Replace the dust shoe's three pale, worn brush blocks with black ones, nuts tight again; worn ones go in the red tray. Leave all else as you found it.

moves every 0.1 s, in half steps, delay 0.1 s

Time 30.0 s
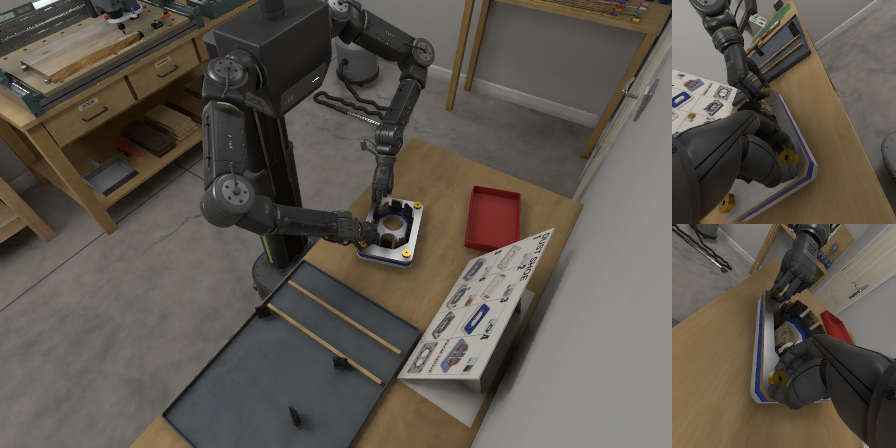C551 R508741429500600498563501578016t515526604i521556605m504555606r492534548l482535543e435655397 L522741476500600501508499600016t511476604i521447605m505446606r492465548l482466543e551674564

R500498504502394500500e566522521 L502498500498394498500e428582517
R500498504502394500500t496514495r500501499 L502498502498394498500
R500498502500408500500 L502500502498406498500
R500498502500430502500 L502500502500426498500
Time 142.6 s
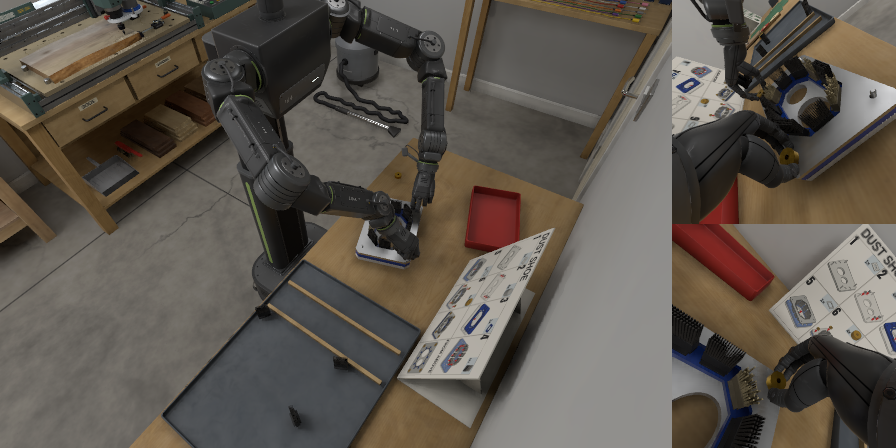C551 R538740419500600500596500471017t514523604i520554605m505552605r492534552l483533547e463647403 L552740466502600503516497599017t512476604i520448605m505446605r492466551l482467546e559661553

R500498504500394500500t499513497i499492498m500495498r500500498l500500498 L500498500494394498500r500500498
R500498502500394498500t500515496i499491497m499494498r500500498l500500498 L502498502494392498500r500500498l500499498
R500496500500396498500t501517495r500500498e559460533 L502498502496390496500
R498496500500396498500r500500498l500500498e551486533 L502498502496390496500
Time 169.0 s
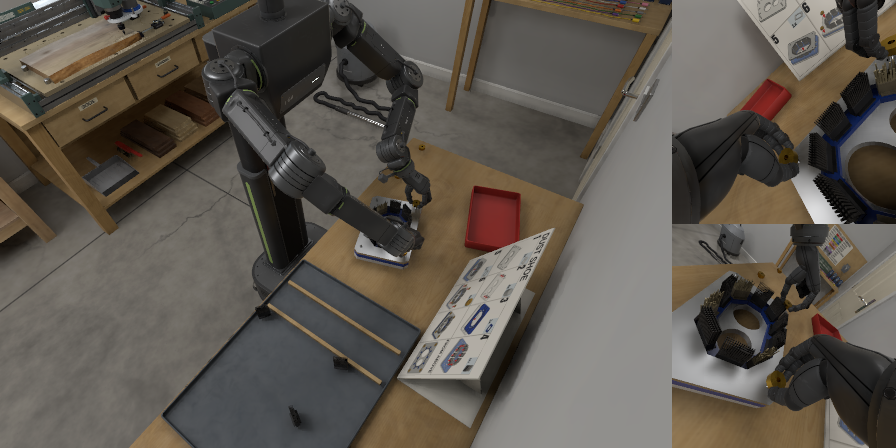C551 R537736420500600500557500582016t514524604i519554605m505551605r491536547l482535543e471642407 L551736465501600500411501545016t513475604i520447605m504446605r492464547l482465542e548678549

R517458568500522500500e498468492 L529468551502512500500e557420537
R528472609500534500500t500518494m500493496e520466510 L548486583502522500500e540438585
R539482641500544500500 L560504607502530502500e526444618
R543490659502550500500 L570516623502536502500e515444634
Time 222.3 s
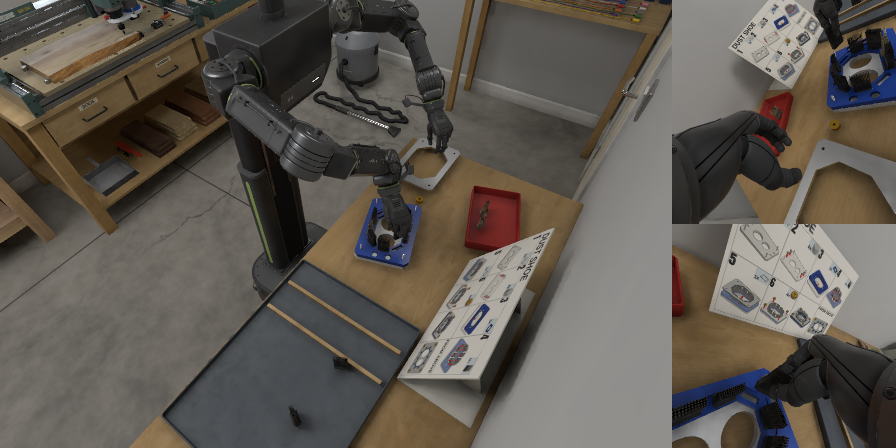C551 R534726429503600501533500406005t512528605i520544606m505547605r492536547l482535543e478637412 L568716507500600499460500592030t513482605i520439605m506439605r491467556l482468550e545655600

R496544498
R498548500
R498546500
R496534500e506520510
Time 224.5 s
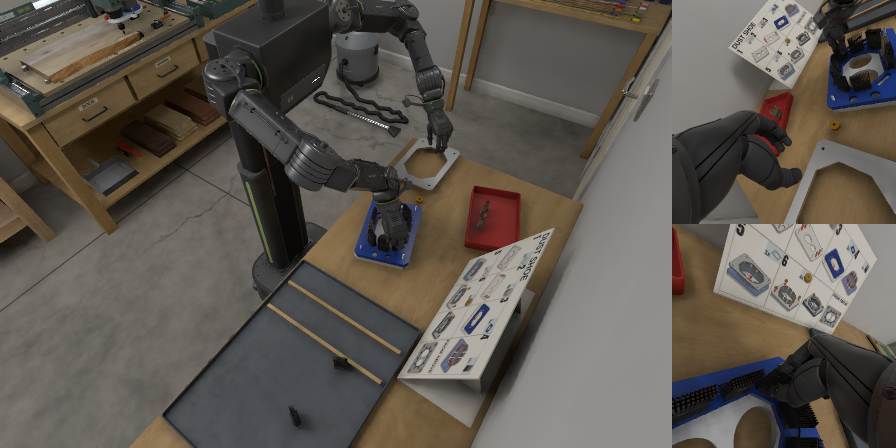C551 R534739429503600502533501405005t512528605i520544606m505547605r492536547l482535543e479646415 L568716507500600499460500592030t513482605i520439605m506439605r491467556l482468550e545656600

R498506500
R496506500t503511497i499497498m500498500
Rt503509498i500500499
Rt501503499i500499500m500499500
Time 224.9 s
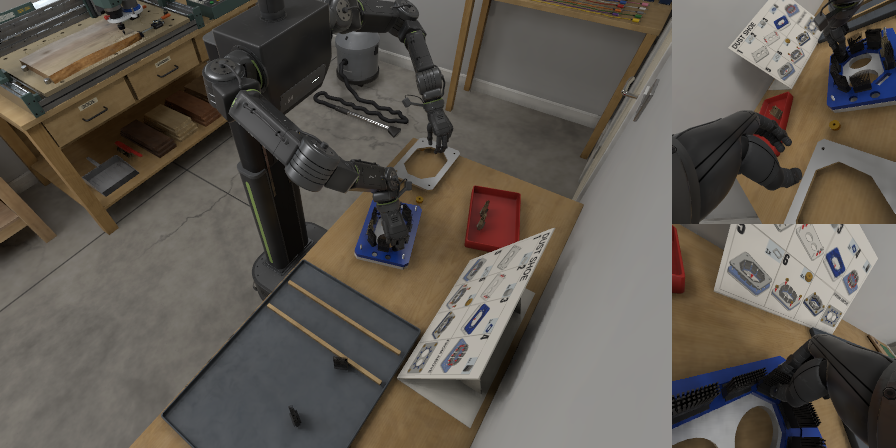C551 R534740429503600502533501405005t512528605i520544606m505547606r492536547l482535543e479647415 L568716507500600499460500592030t513482605i520439605m506439605r491467556l482468550e545656600

Rt500499500i500501500m500500499
R498500500t500499500m500502500
R498498500t500499500i500502501m500503500
R498490500t500498500i500504501m500503500
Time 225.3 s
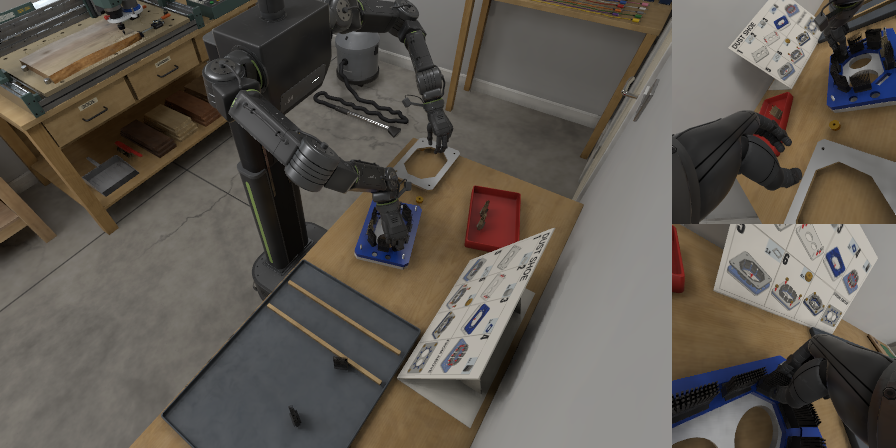C551 R534740429503600502533501405009t512525605i520544606m505549606r492536547l482535543e479647415 L568716507500600499460500592030t513482605i520439605m506439605r491467556l482468550e545656600

R498480500t501495499i500508500m500506499r500499501l500500501
R498466498t501491500i499515500m500510500r500498503
R496456500t501492500i500517500m500510500r500499505l500498504
R498448498t500497500i500509499m500506500r500499504l500499503e496464488
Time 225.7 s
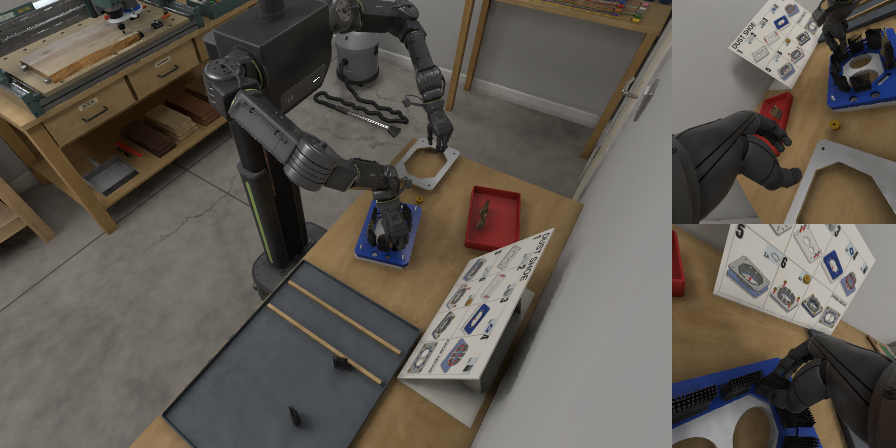C551 R534736429504600502532501405028t513518605i519559607m505558605r492534550l482534544e478645414 L568716507500600499460500592030t513482605i520439605m506439605r491467556l482468550e545656600

R496446498l501499504e496458488 L496498498
R494458492500496500500r500500502l501499503 L494500484500502500500
R490474484500492500500r500500502 L487502466500506500500
R487486472500486500500 L481506436500510500500
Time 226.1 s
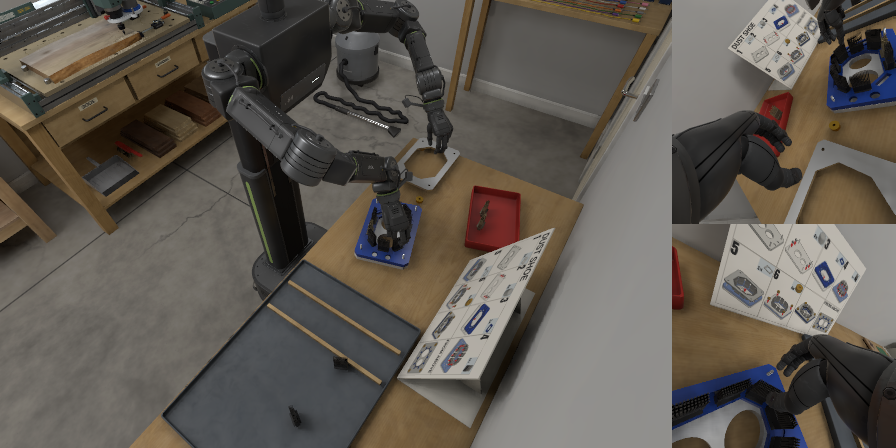C551 R534729428504600502534501406031t512518605i519561606m505561605r492534553l482533549e477639411 L568716505500600499461500592030t513482605i520439605m506439605r491467556l482468550e545657599

R483494462500482502500r500500502l500500501 L474510410500516500500
R479496450500476502500 L466514381502520500500
R475496442500470502500 L459516359500524498500
R471496433498466502500e427498451 L455518345500526498500
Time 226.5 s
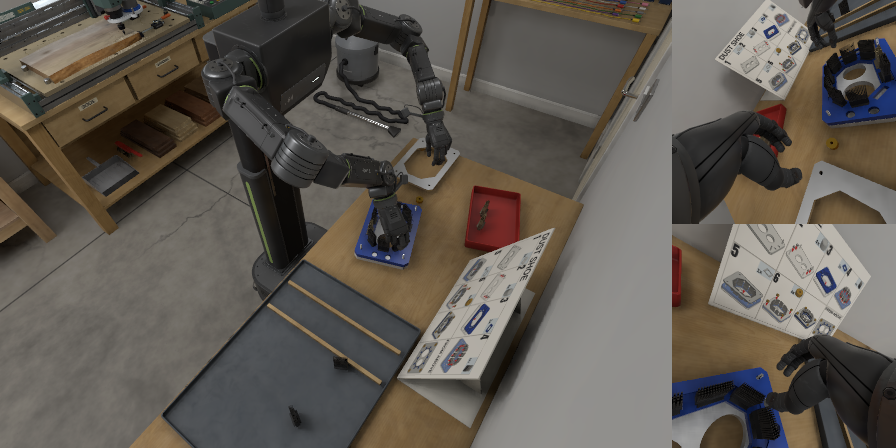C551 R531729421502600502545501410031t512518605i519561606m505561605r492534555l482533550e472636407 L564719489499600500469500595030t513482605i520439605m506439605r491467556l482468550e548668585

R467494427498462500500e411512448 L453518339500528498500
R464494421498458500500e395520446 L451518337500528498500
R462494417498456500500e391522452 L451518337500528498500
R464494417498456500500e395514460 L453518337500528498500
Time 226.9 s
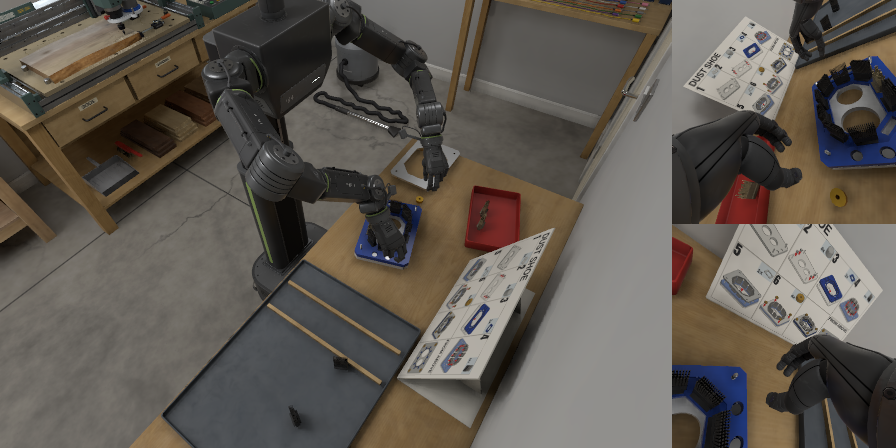C551 R527728410501600502563501422031t512518605i519561606m505561605r492534555l482533550e457638399 L557722464500600501484499599030t513482605i520439605m506439605r491467556l482468550e550677562

R464494419498458500500e411504470 L453518339498528500500
R467494427498462500500e424502477 L453518341498528500500
R473494435498466500500e434500483 L455518345498526500500
R477494444498472500500 L461514361498524498500
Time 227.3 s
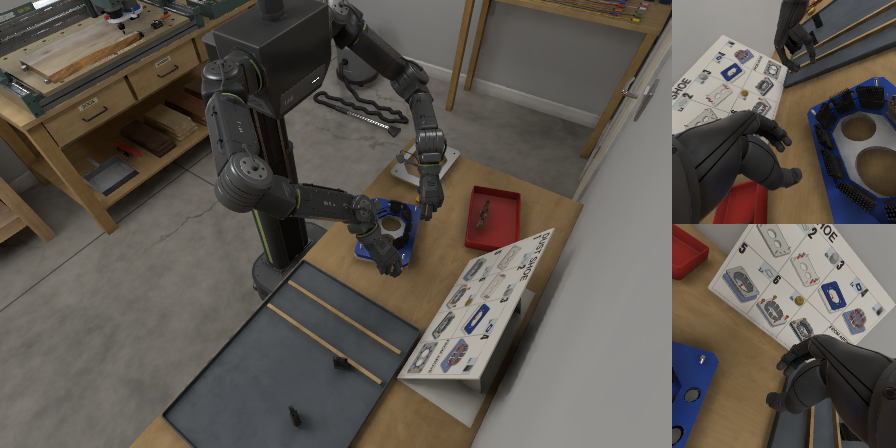C551 R522727398500600501578501437031t512518605i519561606m505561605r492534555l482533550e444639394 L551725439499600501499499600030t513482605i520439605m506439605r491467556l482468550e547678537

R479496454498476500500 L466512383498520498500
R483496466498482500500 L474508412498514498500
R488496476498486500500 L481506440498510498500
R494496488 L489502466
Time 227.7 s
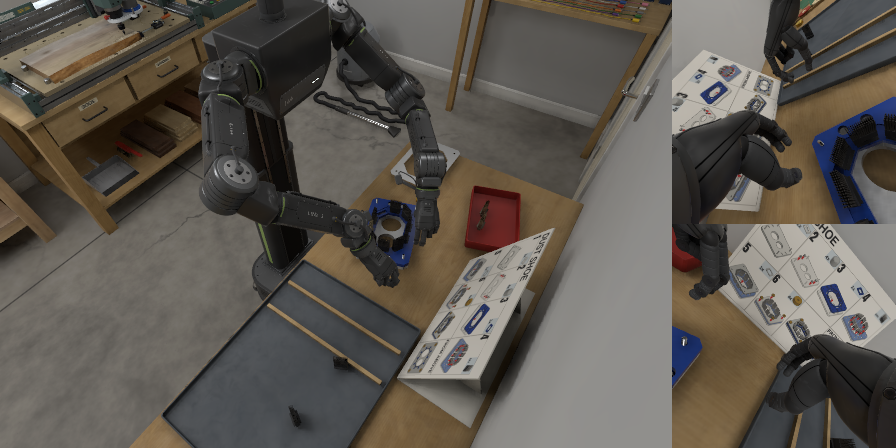C551 R519727391500600500584500446031t512518605i519561606m505561605r492534555l482533550e439638393 L546727423499600501508499600030t513482605i520439605m506439605r491467556l482468550e541675519

hold
R498498500
hold
hold
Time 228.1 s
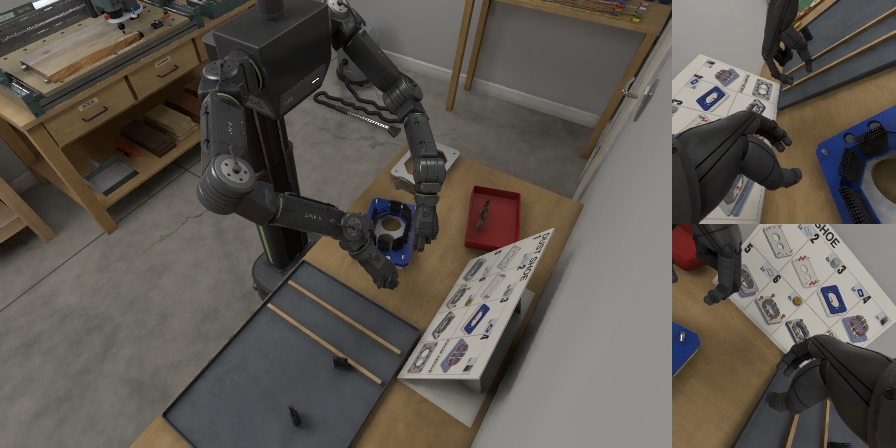C551 R519727390500600500585500448031t512518605i519561606m505561605r492534555l482533550e438638393 L545727420500600501509499600030t513482605i520439605m506439605r491467556l482468550e540675517

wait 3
R500498506
R502498506
hold
hold
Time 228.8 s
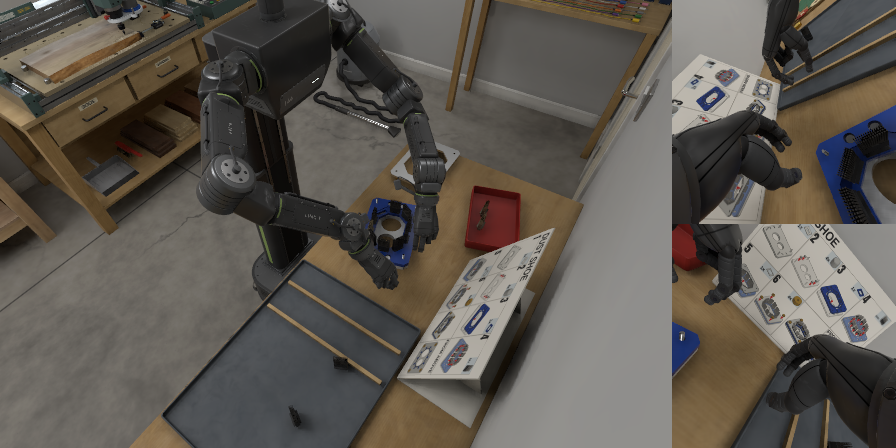C551 R519727390500600500585500448031t512518605i519561606m505561605r492534555l482533550e439638393 L545727420500600500509500600030t513482605i520439605m506439605r491467556l482468550e540675517

hold
Re494508500
Re482526500
Re470546503
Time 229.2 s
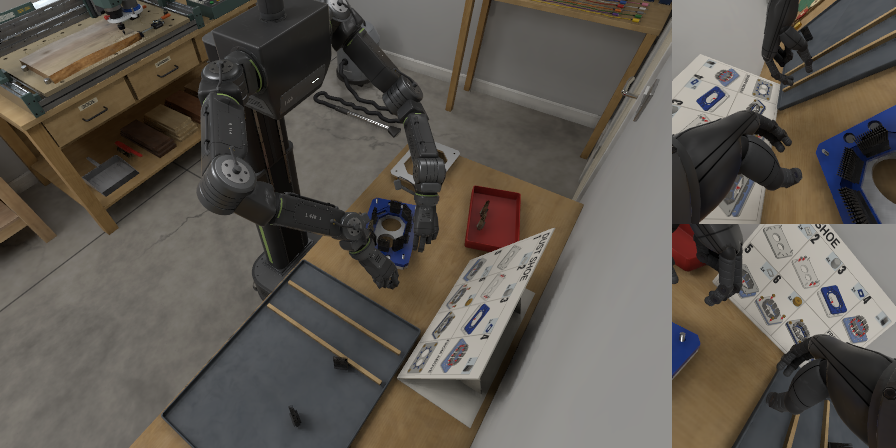C551 R519727390500600500585500448031t512518605i519561606m505561605r492534555l482533550e438639393 L545727420500600500509500600030t513482605i520439605m506439605r491467556l482468550e540675517

Re464562507
Re462564509
Re462568513
R498498502e466570517
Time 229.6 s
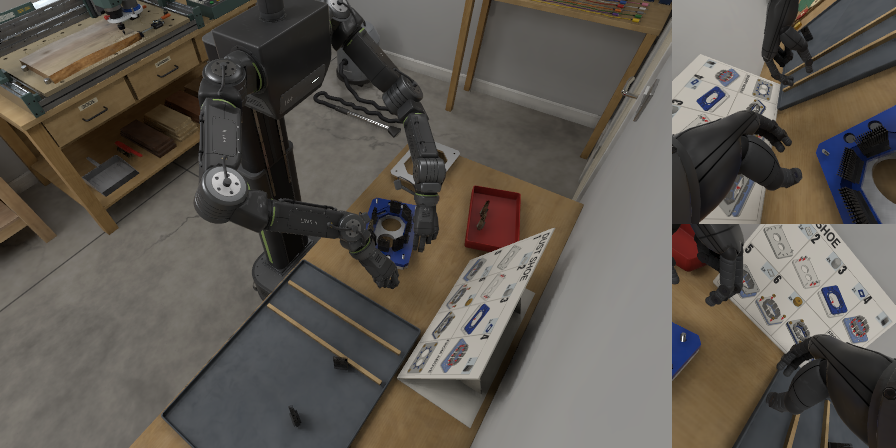C551 R519727390500600500585500448031t512518605i519561606m505561605r492534555l482533550e432648394 L545727420500600500509500600030t513482605i520439605m506439605r491467556l482468550e540675517

Re468572521
Re470572525
Re475574528
Re479574532
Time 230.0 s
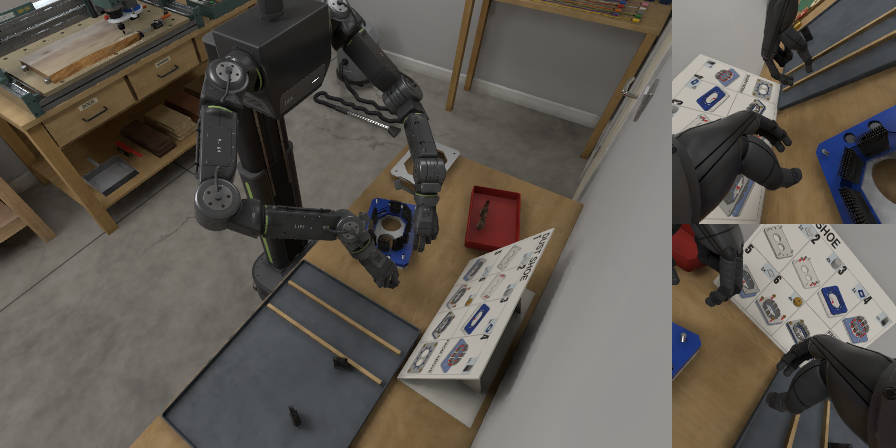C551 R519727390500600500585500448031t512518605i519561606m505561605r492534555l482533550e427659397 L545727420500600500509500600030t513482605i520439605m506439605r491467556l482468550e540674517

Re485562528
hold
hold
hold
